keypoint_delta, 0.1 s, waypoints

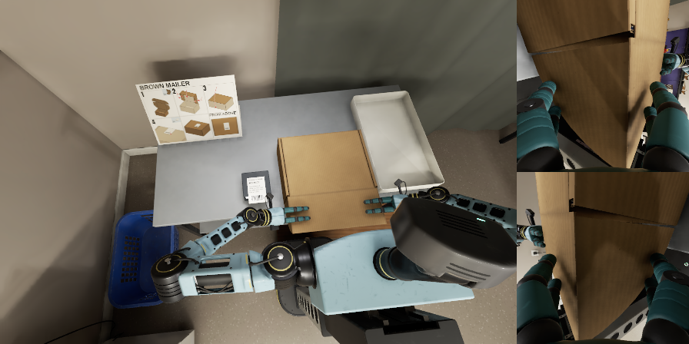R 426 960 223, -83 55 -1, 54 82 17, 112, tips 18 -66 131, 19 66 131, -19 66 131, -19 -66 131. L 118 960 192, 82 55 16, 57 -82 -6, 112, tips 19 66 131, 19 -66 131, -19 -67 131, -19 66 131. Base. Camera 1060, -3 93 37, 100 3 0

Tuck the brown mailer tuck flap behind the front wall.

R500509504502503503497496500t500500500i500499500m500498501r500500500 L499509504498504502502496500t500499500i500501500m500501500r500500500 B500499500
